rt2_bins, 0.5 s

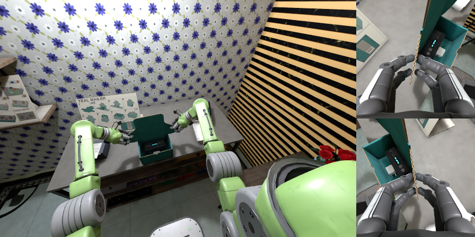R 616 -140 972, 28 52 -81, 88 -48 -1, 0, tips 18 -8 147, 18 6 146, -18 10 147, -18 -4 146. L 612 144 972, 29 -52 -81, -86 -51 1, 1, tips 18 8 147, 18 -9 146, -18 -14 148, -18 5 146. Base. Camera 114 -23 1566, 68 -20 -70, -28 -96 0

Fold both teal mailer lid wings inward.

0 112 145 128 128 125 58 255 128 128 128 128 128 128 128 128 128 128 129 128 113 111 127 129 124 199 255 128 120 124 128 140 121 128 139 123 128 116 122 128 128 128
